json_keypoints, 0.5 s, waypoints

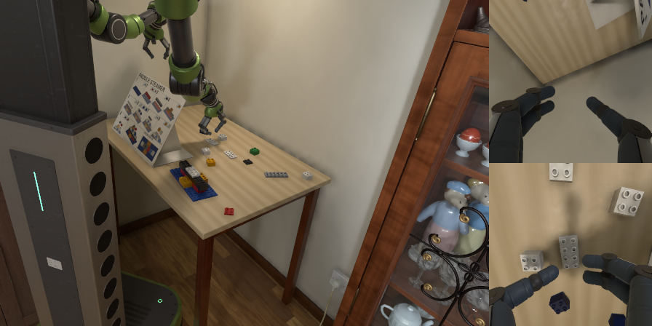R 652 -137 49, 0 1 -100, -84 54 0, 28, tips 0 -23 129, 12 23 130, -12 22 130. L 782 206 328, 37 1 -93, -35 93 -13, 44, tips 0 31 145, 12 -30 147, -12 -30 147. Base. Camera -706 -623 698, 85 20 -48, 28 -95 11
{"right": {"points": [652.0, -138.0, 168.7, 672.4, -150.2, 48.6, 631.6, -124.0, 48.8], "thumb": [0.0, -23.2, 129.4], "index": [11.5, 22.5, 130.2], "middle": [-11.5, 22.2, 130.2]}, "left": {"points": [738.0, 204.9, 439.2, 771.2, 235.6, 323.6, 793.7, 176.4, 332.0], "thumb": [0.0, 31.1, 145.5], "index": [11.5, -29.8, 146.7], "middle": [-11.5, -29.8, 146.7]}, "base": [0.0, 0.0, 0.000]}

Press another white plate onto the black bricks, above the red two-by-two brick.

{"right": {"points": [651.4, -137.6, 136.9, 669.9, -149.7, 16.9, 632.5, -125.7, 16.9], "thumb": [0.0, -20.2, 128.9], "index": [11.5, 20.1, 130.2], "middle": [-11.5, 19.7, 130.2]}, "left": {"points": [738.2, 204.7, 439.2, 771.4, 235.6, 323.5, 794.0, 176.0, 332.0], "thumb": [0.0, 31.4, 145.5], "index": [11.5, -30.2, 146.8], "middle": [-11.5, -30.2, 146.8]}, "base": [-0.1, 0.0, 0.000]}
